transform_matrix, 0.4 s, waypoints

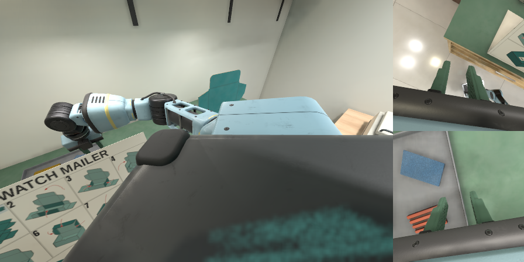R 611 -309 975, 17 -14 -98, -59 -80 1, 40. L 433 242 1080, 39 -16 -91, -38 -93 0, 30. Base. Head -73 41. Camera 80 -80 1416, 22 -72 -66, -96 -29 0
right matrix: 0.787 -0.593 0.172 0.611 -0.577 -0.805 -0.137 -0.309 0.220 0.009 -0.976 0.975; gripper: 0.040
left matrix: 0.839 -0.380 0.389 0.433 -0.346 -0.925 -0.156 0.242 0.420 -0.003 -0.908 1.080; gripper: 0.030
base: 0.000 0.000 0.000
head: -1.273 0.721

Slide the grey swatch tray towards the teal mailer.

right matrix: 0.786 -0.593 0.172 0.612 -0.577 -0.805 -0.137 -0.308 0.220 0.009 -0.976 0.900
